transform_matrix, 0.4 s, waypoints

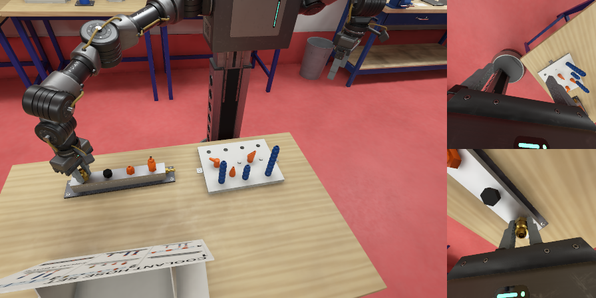R 491 -690 64, 0 0 -100, 84 -54 0, 23. L 430 197 338, 0 0 -100, 60 -80 0, 110. Base. Camera 1070 -437 729, -65 25 -72, 28 96 8
right matrix: 0.539 0.842 -0.001 0.491 0.842 -0.539 0.003 -0.690 0.002 -0.002 -1.000 0.064; gripper: 0.023
left matrix: 0.802 0.598 0.003 0.430 0.598 -0.802 0.000 0.197 0.002 0.002 -1.000 0.338; gripper: 0.110
base: 0.000 0.000 0.000

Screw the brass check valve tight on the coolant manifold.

right matrix: 0.995 0.101 0.001 0.491 0.101 -0.995 0.003 -0.690 0.001 -0.003 -1.000 0.064; gripper: 0.000
left matrix: 0.802 0.598 0.002 0.430 0.598 -0.802 0.000 0.197 0.002 0.001 -1.000 0.337
